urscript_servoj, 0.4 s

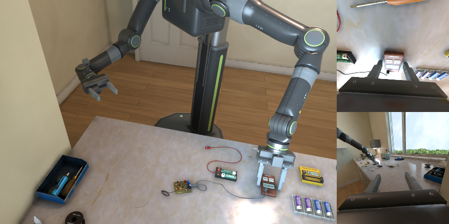R joints 40 -10 41 87 -81 79, 557 142 130, -12 99 0, 99 12 0, 68. L joints -40 73 80 65 -26 37, 225 742 16, 31 32 -89, -71 70 0, 58. Torso joints 711. Camera 820 1009 754, -43 -65 -63, -85 53 3
servoj([0.6973, -0.1827, 0.7133, 1.5102, -1.4058, 1.3847]) # right
rq_move(96) # right
servoj([-0.7049, 1.2798, 1.3922, 1.1290, -0.4531, 0.6534]) # left
rq_move(120) # left
set_torso([0.711])

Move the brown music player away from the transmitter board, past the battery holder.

servoj([-0.7031, 1.2814, 1.3927, 1.1309, -0.4560, 0.6550]) # left
rq_move(97) # left
